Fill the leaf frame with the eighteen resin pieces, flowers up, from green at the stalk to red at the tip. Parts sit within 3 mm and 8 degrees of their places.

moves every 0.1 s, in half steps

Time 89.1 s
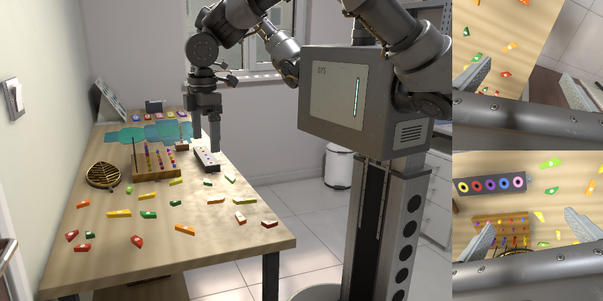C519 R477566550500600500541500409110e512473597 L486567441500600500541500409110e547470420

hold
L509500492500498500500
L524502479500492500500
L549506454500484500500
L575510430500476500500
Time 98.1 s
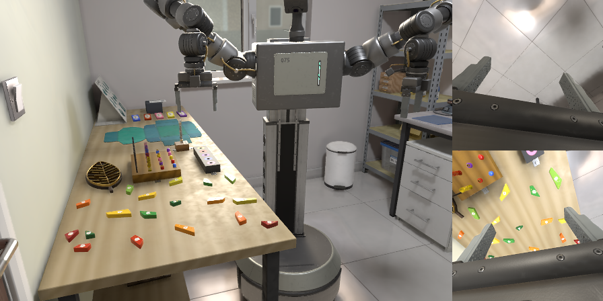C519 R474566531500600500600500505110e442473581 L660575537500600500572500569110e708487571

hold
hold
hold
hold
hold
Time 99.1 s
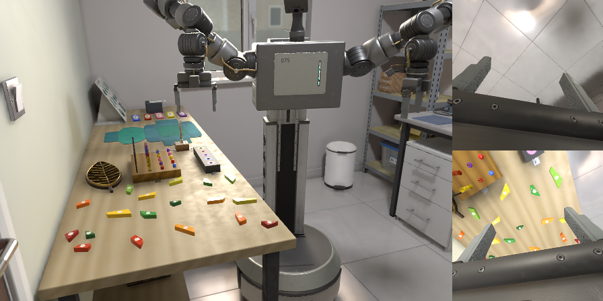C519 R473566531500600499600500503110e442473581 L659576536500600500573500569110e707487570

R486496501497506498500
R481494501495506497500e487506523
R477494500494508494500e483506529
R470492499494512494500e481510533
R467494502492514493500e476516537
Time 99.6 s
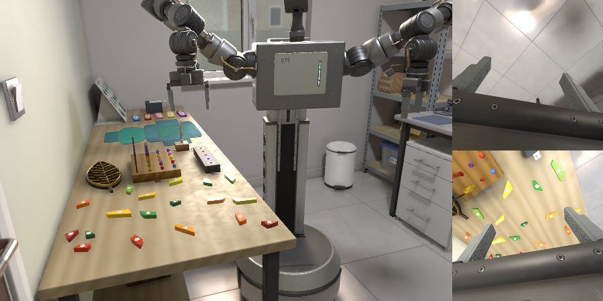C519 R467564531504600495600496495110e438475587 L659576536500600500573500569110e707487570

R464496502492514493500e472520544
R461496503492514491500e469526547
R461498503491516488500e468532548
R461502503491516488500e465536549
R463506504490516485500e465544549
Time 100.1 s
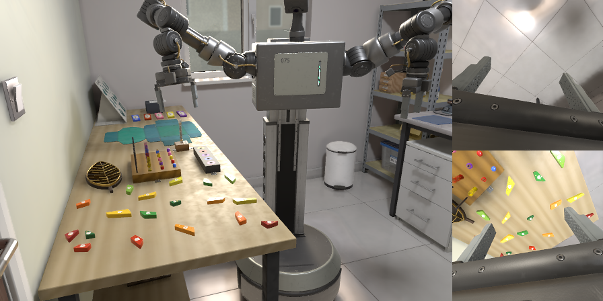C519 R457564532513598485597485483110e430483599 L659576536500600500573500569110e707487570

R465512505491516483500e464552546
R468516503491516483500e464558542
R472522500492514482500e466564536
R479526497491512479500e468570532
R488532493491510479500e470574524
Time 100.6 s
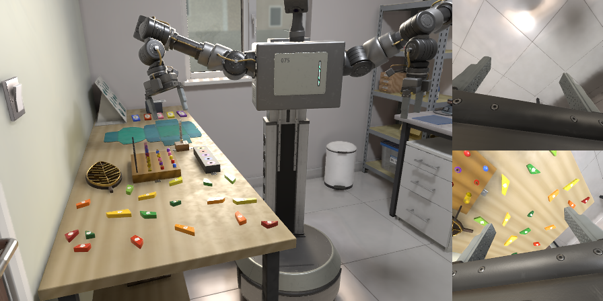C519 R450568532526594476591468474110e421498610 L659576536500600500573500569110e707487570

R496534486493508480500e471578514
R504536481493504480500e475580504
R512536475493502480500e479582493
R521536471495500481500e483576481
R532536465495496481500e487574470
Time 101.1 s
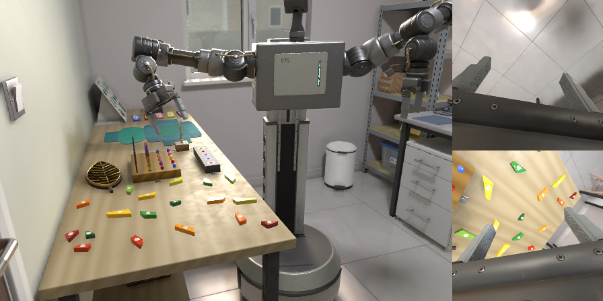C519 R453578526543585469582449473110e415519610 L659576536500600500573500569110e707487570

R539532460494492483500e493568459
R546526455495490485500e495564449
R551522451495488488500e500554440
R557516450496486491500e507542432
R557516452499484495500e510532430
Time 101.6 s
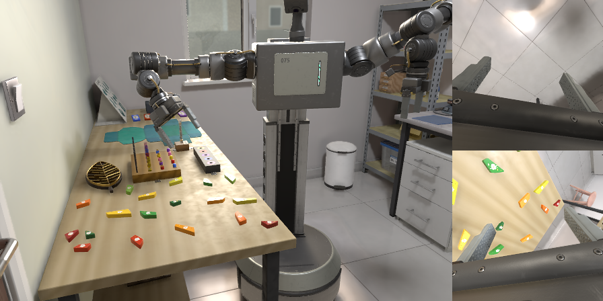C519 R465585513556578471577439484110e414534597 L659576536500600500573500569110e707487570

R558516459500482500500e512520426
R554520466502480504500e518506425 Le499500502
R550524473507480508500e520496421
R541524480509480512500e525484424
R534520485509482517500e526476430
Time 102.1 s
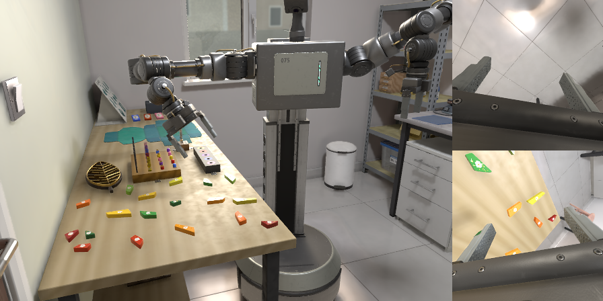C519 R478590506555582485583444495110e419535577 L659576536500600500573500569110e707487570

R522514485507484520500e527466437
R512508486505484524500e529462441
R502502485505486524500e535452444
R491498488506488526500e532448452
R482492487503490527500e532444461
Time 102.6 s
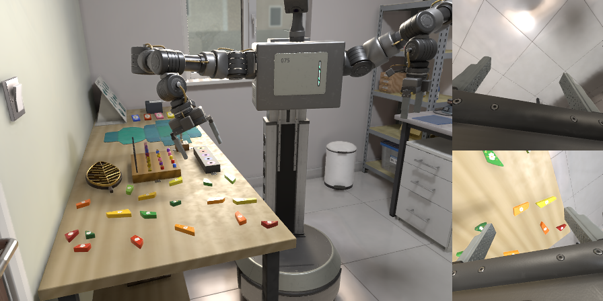C519 R479591502537593495593463504110e426524562 L659576536500600500573500569110e707487570

R475486491503490527500e530444469
R470482492501492526500e528446475
R467480493501492526500e527446481
R464478495501492526500e524450486
R464476498500494523500e524450491
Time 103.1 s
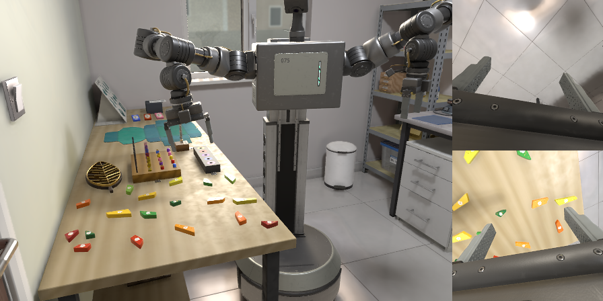C519 R471587500516599499598485511110e433511556 L659576536500600500573500569110e707487570

R466474499500496521500e519456495
R468476500502496517500e518462497
R469480501501496514500e515468497
R477484500502498513500e512476500
R484486500501500510500e510482499
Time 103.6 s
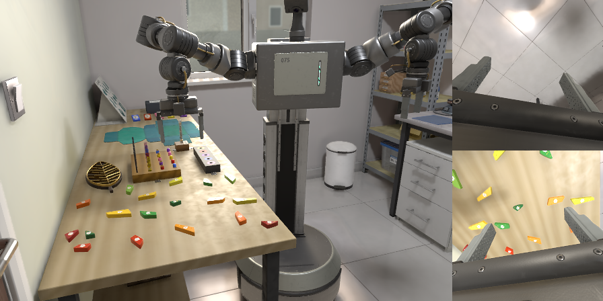C519 R463581500502600500599498514110e437501555 L659576536500600500573500569110e707487570

R488490500500500507500e507488500
Re503490502
hold
hold
R496518495500500500460
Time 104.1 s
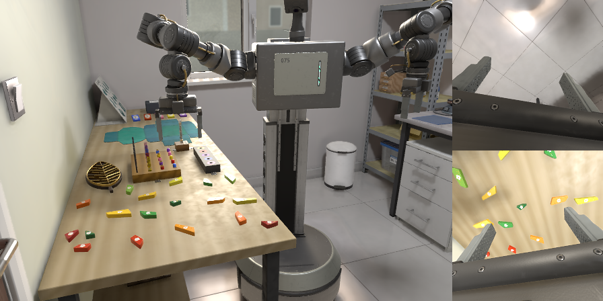C519 R462580500500600500599500514110e438500555 L659576536500600500573500569110e707487570

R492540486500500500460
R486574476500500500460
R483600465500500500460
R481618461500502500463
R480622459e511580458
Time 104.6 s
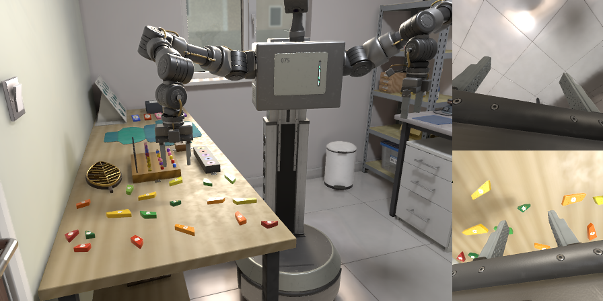C519 R458603493500600501599500513056e440510548 L659576536500600500573500569110e707487570

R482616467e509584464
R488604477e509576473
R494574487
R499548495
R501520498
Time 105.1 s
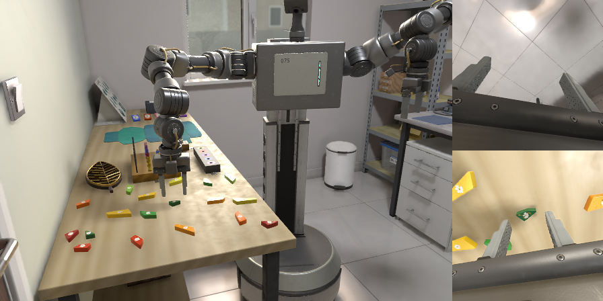C519 R456624488500600501599500513055e442526541 L659576536500600500573500569110e707487570

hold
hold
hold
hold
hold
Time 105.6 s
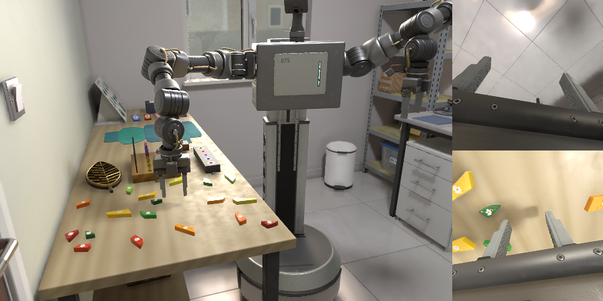C519 R456624488500600500599500513055e442527541 L659576536500600500573500569110e707487570

hold
R495486501
R486472504500502500500
R454470508500504500500
R422482515500506500500e467506534
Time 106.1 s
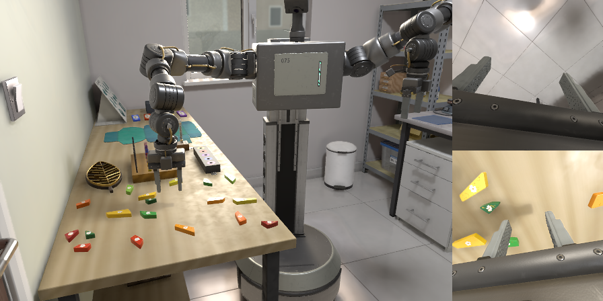C519 R450619489500600500599500511055e440525543 L659576536500600500573500569110e707487570

R408504519500506500500
R417524517500506500500
R448534510
R479530504
R500518500
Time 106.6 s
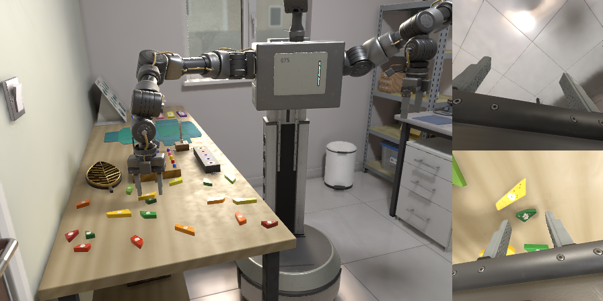C519 R436625493500600500600500508055e435529549 L659576536500600500573500569110e707487570

hold
hold
hold
R496506502
R494512503502502501500
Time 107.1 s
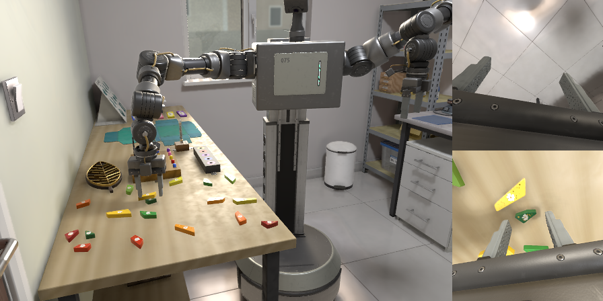C519 R436626493500600500600500508055e435530548 L659576536500600500573500569110e707487570

R495518501
R497518501
R500516500
R500510500e497514501
R500506500
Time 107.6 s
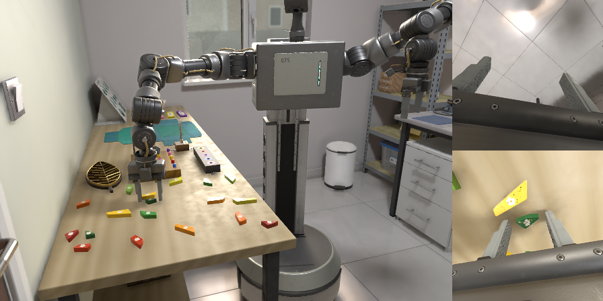C519 R435630493500600501600500507055e436533547 L659576536500600500573500569110e707487570

hold
hold
R500498500500500500473
hold
hold
hold
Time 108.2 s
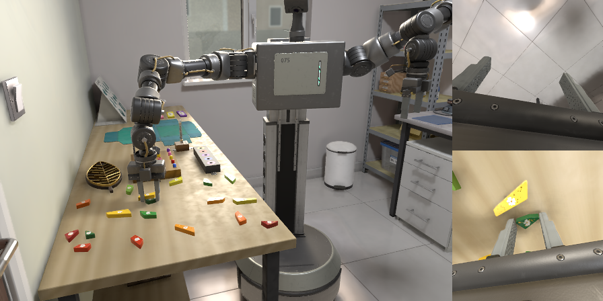C519 R435630493500600501600500507036e435534548 L659576536500600500573500569110e707487570

hold
hold
R500500500500500500492
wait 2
R499480502500496500500
R494458506500488500500
R478444515498462499500
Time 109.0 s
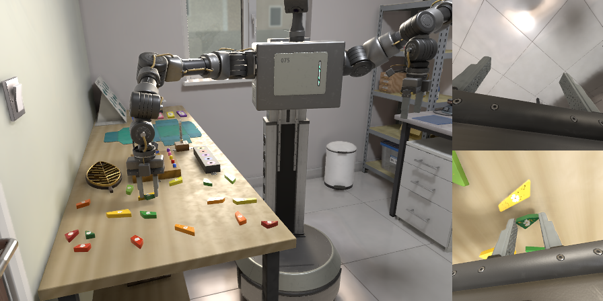C519 R434626493500600500599500511035e434532549 L659576536500600500573500569110e707487570

R463446525500436500500
R452456532500420500500
R449472533500414500500
R447484532500412500500
R448488530502412501500
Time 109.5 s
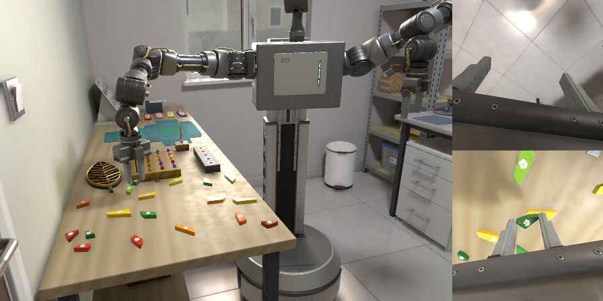C519 R422616501500600500565500576035e428526558 L659576536500600500573500569110e707487570

R450492531502412501500
R451496534500412500500
R449498533500412500500e482506531
R448498535500412500500
R449500533500412500500
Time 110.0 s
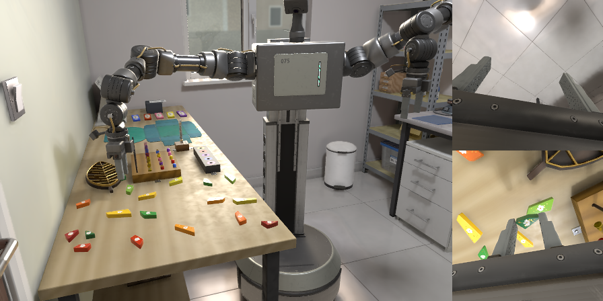C519 R408615510500600500492500600035e424526565 L659576536500600500573500569110e707487571

R450500531500410500500e487508523
R450502531500410500500e488510521
R449502533500412500500e489512519
R447504532499412502500e493508517
R449506533499412502500e491514516
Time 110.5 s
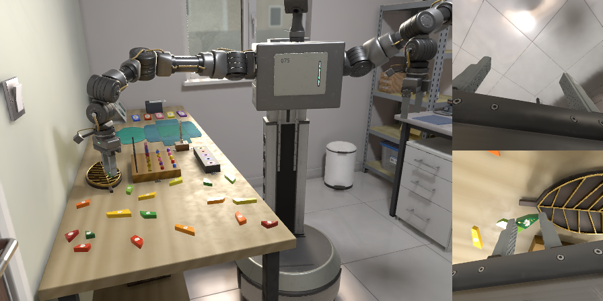C519 R397616518500600500429500571035e422528570 L659576536500600500573500569110e707487570

R453510530500416500500
R456514528502426501500
R470522520502448501500
R485520510499472502500
R495514504499488502500
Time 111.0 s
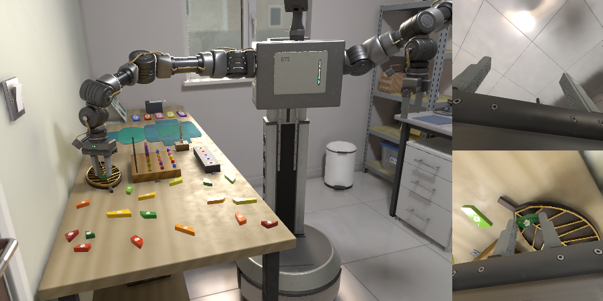C519 R388620524500600500403500523035e421531571 L659576536500600500573500569110e707486570

R499506502500496500500
R500500500
hold
hold
R500502500
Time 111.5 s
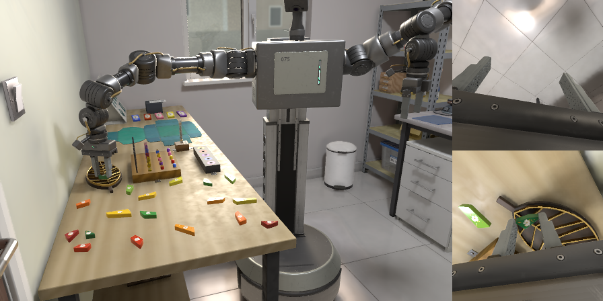C519 R387620524500600500402500522035e421531571 L659576536500600500573500569110e707486570

R500506500
R498508499
R498510499
R498510499
R499510502
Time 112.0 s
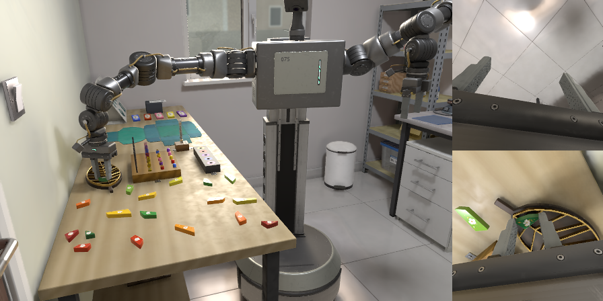C519 R387623524500600500403500522035e421532570 L659576536500600500573500569110e707486570

R498510499
R500510500
R500510500
R500510500
R500510500
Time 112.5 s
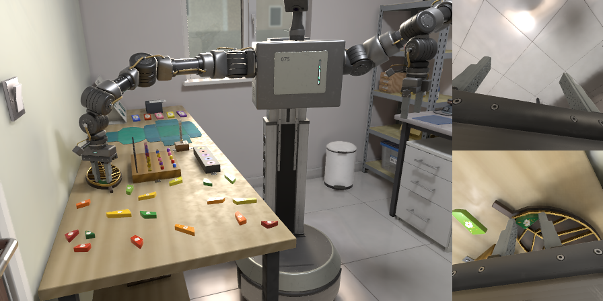C519 R387626524500600500403500522035e422533570 L659576536500600500573500569110e707486570

R500510500
R500508500
hold
hold
R500500500498500499510
R500500500500500500509
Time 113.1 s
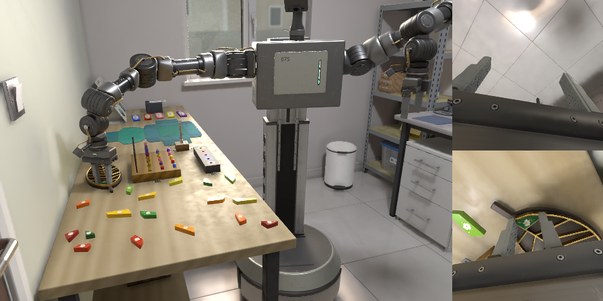C519 R387627524500600500403500522035e422534569 L659576536500600500573500569110e707486570

hold
hold
hold
hold
R506482494498504499500
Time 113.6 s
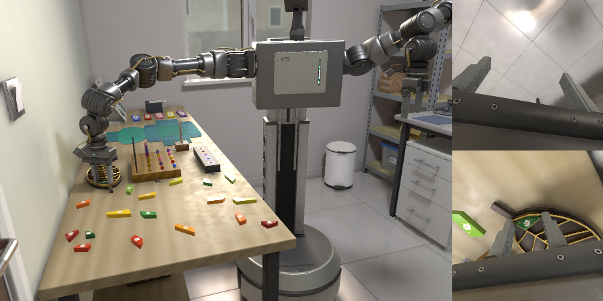C519 R387627524500600500403500522044e422534569 L659576536500600500573500569110e707486570

R516468484498512499500
R542466459500532500497
R566476437502552501500
R583484421502566501500
R586492415500570500500
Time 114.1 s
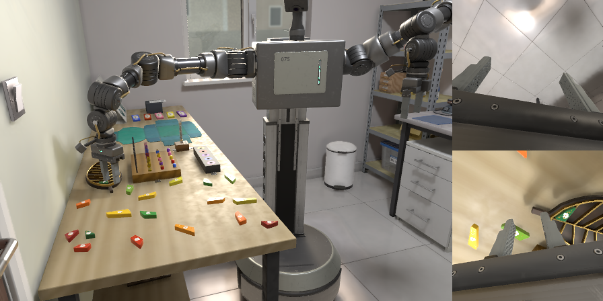C519 R399620512500600500415500553041e425531563 L659576536500600500573500569110e707486570

R587494414498572499500
R586498415500570500500
R587500416500570500500
R588500415500572500500
R587502416498572499500e572506424
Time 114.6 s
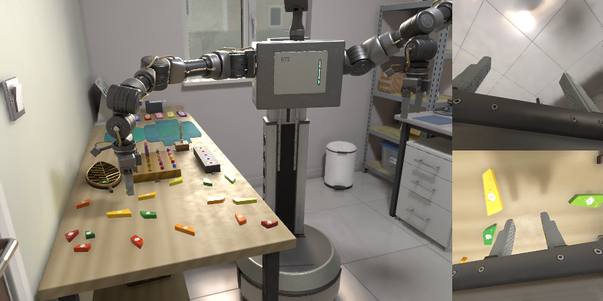C519 R423620487500600500469500595041e437534545 L659576536500600500573500569110e707486570

R586504415498570499500e584506422 Le500500500
R581510420500566500500e596514421
R569514431500558500500e594524429
R547516451500540500500e575520451
R522524478500520500500e544522475 Le499496497
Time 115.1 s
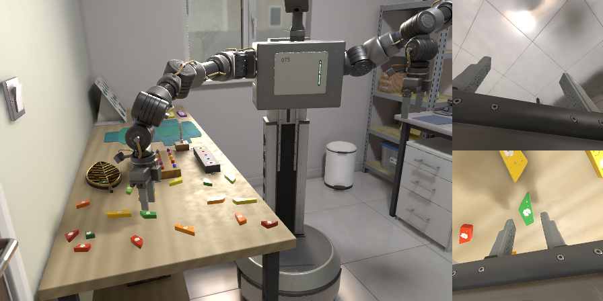C519 R440624470500600500517500599041e459538527 L659576536500600500573500569110e707486570

R505520496e518516489
Re504504500
hold
hold
hold
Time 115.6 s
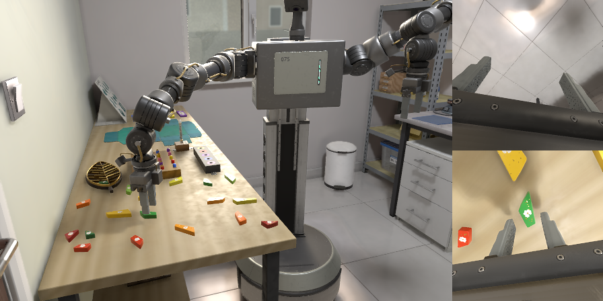C519 R440625470500600500518500598041e462540526 L659576536500600500573500569110e707486570

hold
R500508500
R500518500
R500522500
R500520500
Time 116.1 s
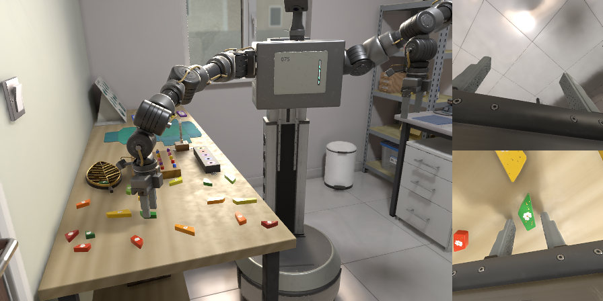C519 R440629470500600500518500598041e463542525 L659576536500600500573500569110e707486570

hold
hold
hold
R500500500500500500460
hold
hold
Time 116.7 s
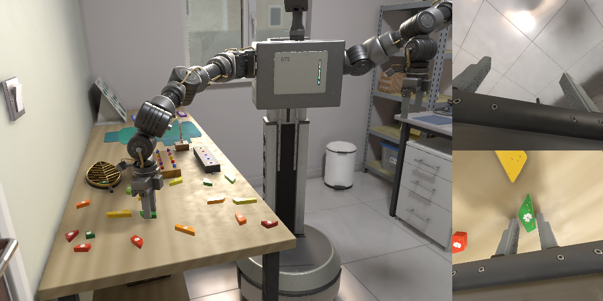C519 R440630470500600500518500598022e463543525 L659576536500600500573500569110e707486570

hold
hold
hold
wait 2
R498480503
R489462512500498500500
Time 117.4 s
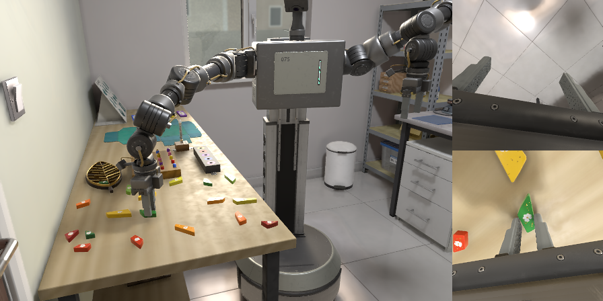C519 R440627470500600500518500598021e463542525 L659576536500600500573500569110e707486570

R463448536500494500500
R437448565500492500500
R416458586498488499500
R407474594500486500500
R403488597501486498500
